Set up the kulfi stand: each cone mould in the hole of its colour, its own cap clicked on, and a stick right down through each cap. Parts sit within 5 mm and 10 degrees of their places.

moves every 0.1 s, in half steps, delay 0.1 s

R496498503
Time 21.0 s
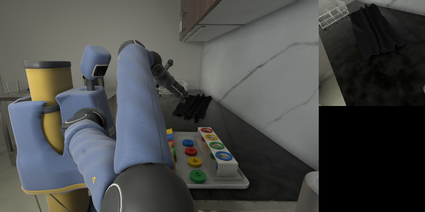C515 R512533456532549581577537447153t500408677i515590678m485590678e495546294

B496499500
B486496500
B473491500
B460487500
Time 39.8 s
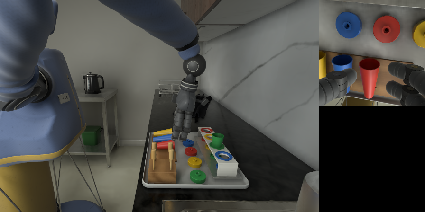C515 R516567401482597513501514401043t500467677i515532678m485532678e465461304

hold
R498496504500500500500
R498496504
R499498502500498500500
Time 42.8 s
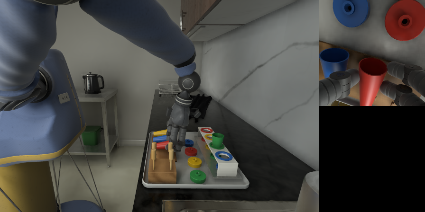C515 R511579403480597517515520403032t500472676i515530678m485522678e467469301

R503480504499498493500t500506498m500495499e489488494
R506458506501498485500i500494499e475478487
R510448507502498474500
R518450509503498468500t500507498
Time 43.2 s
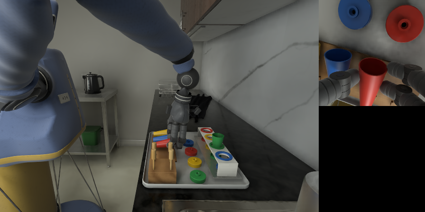C515 R512577403483597517516519403032t500472676i515530678m485522678e465466300

R523456512504498463500
R527462517504496463500
R528466519505496462500t500508498i500494499m500494498
R527468517505498462500e475500478
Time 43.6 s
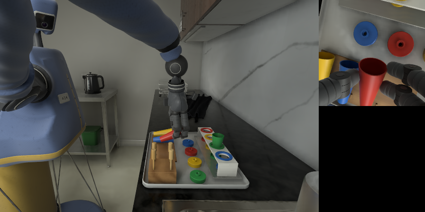C515 R516567405506598519522517404032t500472676i515530678m485522678e458463296

R527472517505498462500
R526474519505496462500i500493498
R528478519505496462500
R529478518505498462500
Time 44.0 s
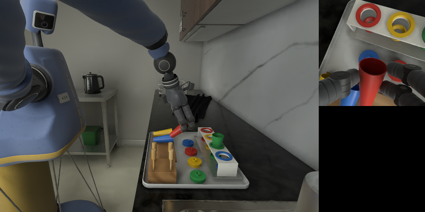C515 R525560410535591523530512405031t500472676i515530678m485522678e454463292

R528478519505498462500
R528480519505496462500e494520486
R530480520505496462500
R533480520505498462500
